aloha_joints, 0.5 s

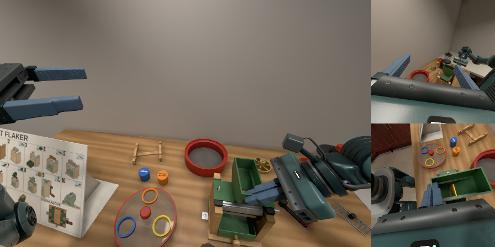R joints 34 56 -25 138 -81 78 -23, 306 -111 1120, 1 71 -71, 100 -2 0, 3. L joints 32 37 36 137 -74 87 -4, 327 232 1353, 55 -83 -7, -83 -54 -12, 110. Torso joints 487. Base. Camera 116 11 1435, 82 11 -55, 14 -99 0
[0.563, 0.648, 0.631, 2.389, -1.296, 1.526, -0.075, 1.00, 0.599, 0.983, -0.440, 2.408, -1.408, 1.362, -0.405, 0.02, 0.487, 0.000, 0.000, 0.000]

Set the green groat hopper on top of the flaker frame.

[0.563, 0.648, 0.632, 2.389, -1.295, 1.526, -0.075, 1.00, 0.594, 0.990, -0.439, 2.425, -1.412, 1.358, -0.401, 0.00, 0.487, 0.000, 0.000, 0.000]
